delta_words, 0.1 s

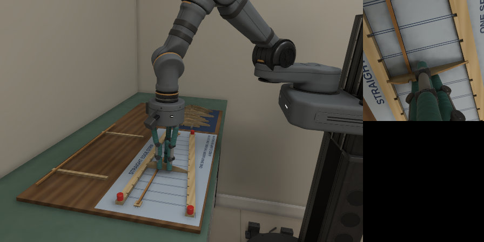R -33 389 696, 0 100 0, 95 0 32, 19. Base. Camera 1224, 1 34 94, 100 -4 0

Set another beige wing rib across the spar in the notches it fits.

R right 1 up 23 away 5
